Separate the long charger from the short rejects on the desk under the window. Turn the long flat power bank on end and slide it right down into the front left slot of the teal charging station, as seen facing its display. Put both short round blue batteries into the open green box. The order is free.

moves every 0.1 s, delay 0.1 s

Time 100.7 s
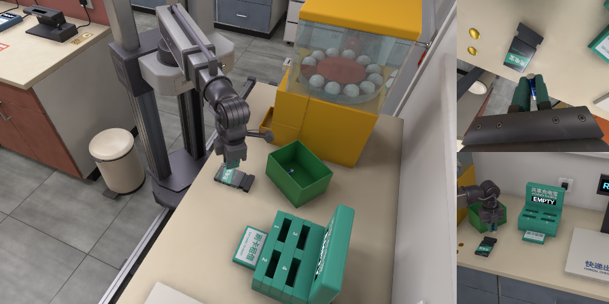C548 R510669389499600500533500406013e499620411

R566500505500491499500
R566500505500491499500
R564500506500491499500
R562500506501491499500
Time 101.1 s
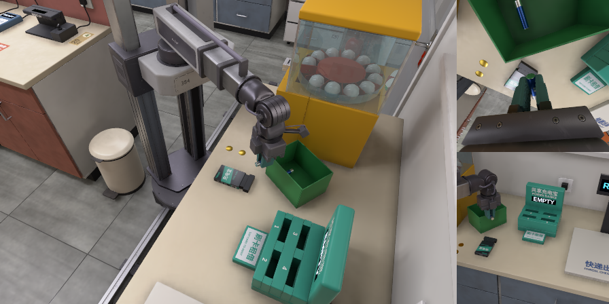C548 R532669391499600500543500410013e515620411

R554500505501492499500
R544500503500493499500
R531500502
R520500502500497500500
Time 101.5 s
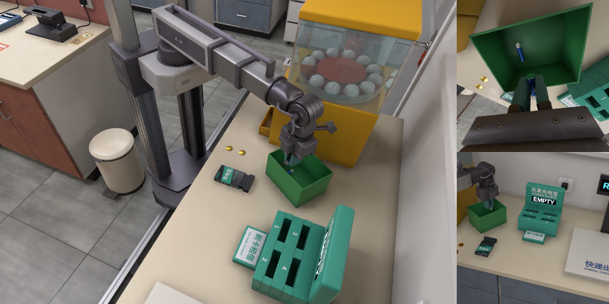C548 R551669392500600500552500414013e533620411

R510500501
hold
hold
hold
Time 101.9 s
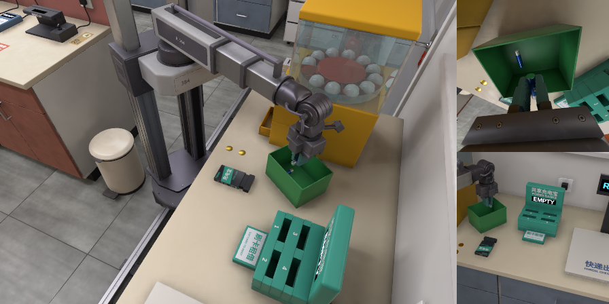C548 R554669393500600501553501415013e538620411

R500502500
R500507500e499507500
R500515500e499516500
R500524500e499521500
R500531500e499525500
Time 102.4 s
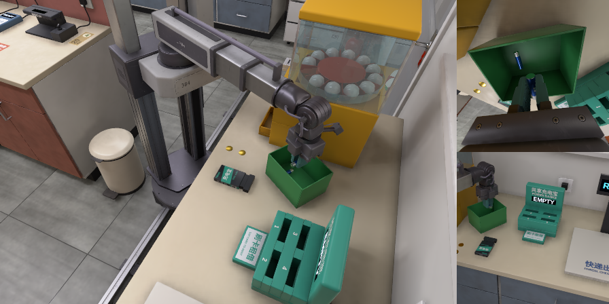C548 R554673393500600501553501415013e538623411

R500533500e499526500
R500532500e500526500
R500532500e500525500
R500532500e500525500
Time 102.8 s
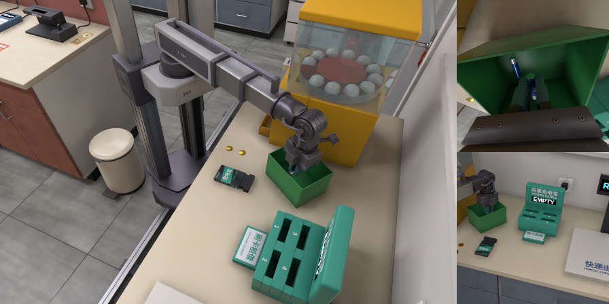C548 R554683393500600501553501415013e538633411

R500532500e500525500
R500532500e500526500
R500529500e500525500
R500523500e500523500
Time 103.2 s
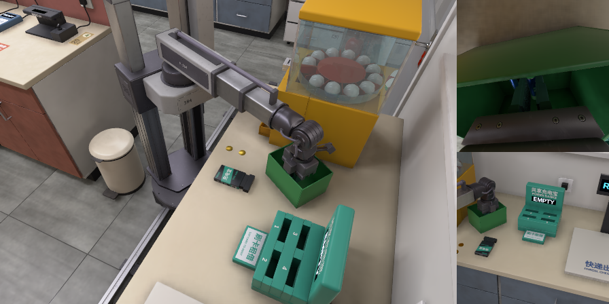C548 R554693393500600501553501415013e538643411

hold
hold
hold
hold
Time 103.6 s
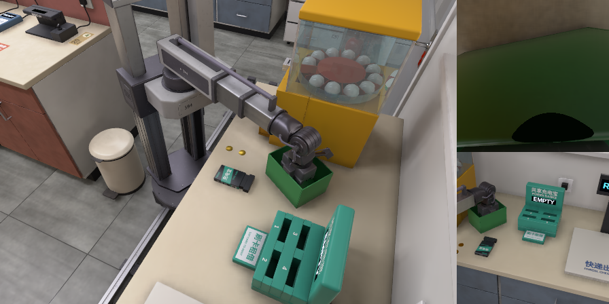C548 R554697393500600501553501415013e538649411

hold
hold
R500500500500500500510
R500500500500500500508
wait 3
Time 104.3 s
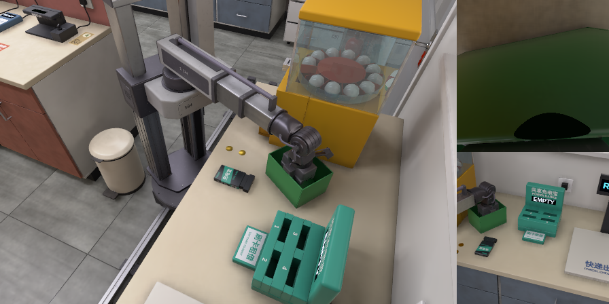C548 R554697393500600501553501415023e538648411

hold
hold
hold
R500498500
R500493500e499493500
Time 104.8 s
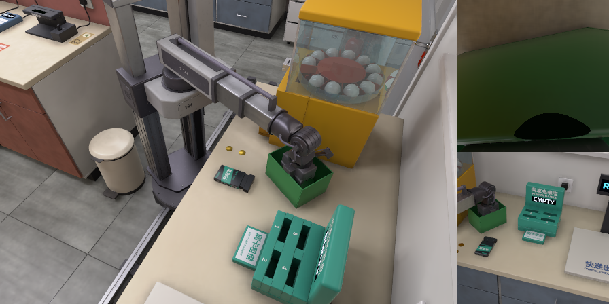C548 R554697393500600501553501415021e538648411

R500485500e499485500
R500477500e499479500
R500470500e500475500
R500468500e500474500
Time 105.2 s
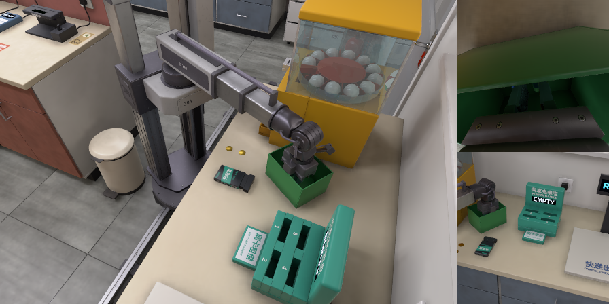C548 R554691393500600501553501415021e538644411

R500468500e500474500
R500468500e499475500
R500468500e499475500
R500468500e499475500
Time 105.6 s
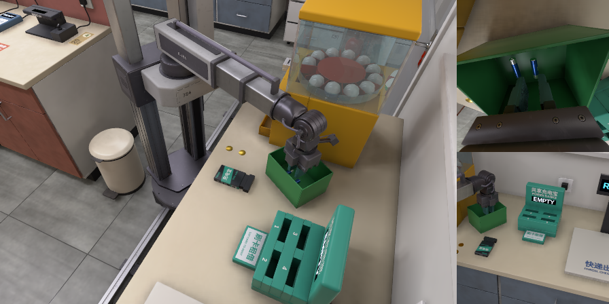C548 R554681393500600501553501415021e538634411

R500469500e500475500
R500471500e500475500
R500478500e500478500
R500487500e500487500
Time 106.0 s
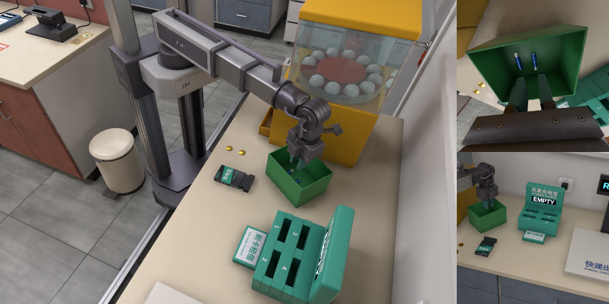C548 R554671393500600501553501415021e538624411

hold
hold
hold
hold
R494500501500503500540
